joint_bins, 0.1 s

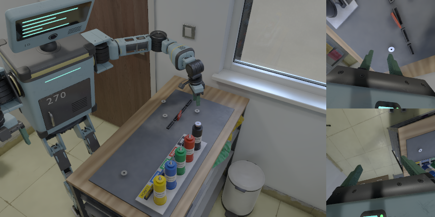R joints 125 68 -80 117 -73 108 -137, 374 -333 358, 9 1 -100, -17 99 0, 110. L joints 99 76 -90 89 83 -81 72, 460 545 141, 10 7 -99, -85 52 -5, 41. Torso joints 490. Base. Camera 1141 -373 1025, -55 54 -64, 70 72 0

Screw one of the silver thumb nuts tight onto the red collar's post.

128 128 128 128 128 128 128 255 122 127 127 114 134 131 123 95 128 128 128 128
